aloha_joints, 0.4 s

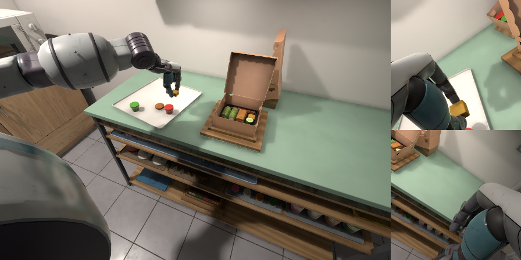R joints 149 81 -97 141 -96 70 -138, 521 -250 292, 1 0 -100, 93 38 1, 22, tips 21 36 153, 30 80 154, 6 79 154. L joints -6 82 36 114 55 -58 46, 645 602 123, 9 2 -100, -94 -32 -9, 12, tips 22 -34 153, 24 -78 154, 9 -55 80. Torso joints 365. Base. Head 44 44. Camera 216 57 538, 52 50 -69, 69 -72 0
[-0.104, 1.426, 0.633, 1.983, 0.960, -1.008, 0.795, 0.10, 0.022, -0.034, 0.153, 0.024, -0.078, 0.154, 0.009, -0.055, 0.080, 2.601, 1.415, -1.688, 2.468, -1.674, 1.229, -2.411, 0.19, 0.021, 0.036, 0.153, 0.030, 0.080, 0.154, 0.006, 0.079, 0.154, 0.365, 0.000, 0.000, 0.000, 0.767, 0.767]

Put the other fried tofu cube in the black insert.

[-0.146, 1.730, 0.535, 2.022, 0.918, -0.954, 1.179, 0.00, 0.022, -0.039, 0.152, 0.024, -0.074, 0.153, 0.009, -0.055, 0.080, 2.601, 1.417, -1.688, 2.468, -1.674, 1.227, -2.413, 0.19, 0.021, 0.037, 0.153, 0.030, 0.080, 0.154, 0.006, 0.079, 0.154, 0.365, 0.000, 0.000, 0.000, 0.766, 0.766]
